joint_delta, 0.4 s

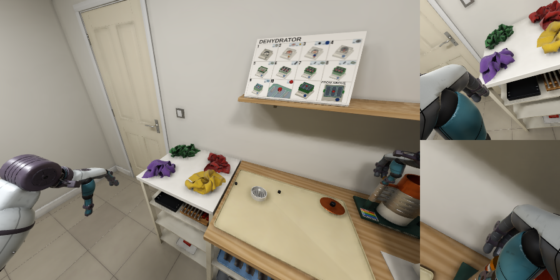R joints 60 54 -26 71 48 -70 15, 811 -638 224, 3 -1 -100, 96 -26 3, 31, tips 23 33 153, 33 84 154, 9 87 155. L joints -9 46 43 131 53 -91 15, 419 552 211, 0 0 -100, -98 -18 0, 119, tips 21 14 152, 30 -130 154, 6 -130 154. Torso joints 555. Base. Camera 136 23 684, 86 22 -47, 25 -97 0

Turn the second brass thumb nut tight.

R492516513484522509472499t499499500i500500500m500495498 L499500501502500499501500 B500500500
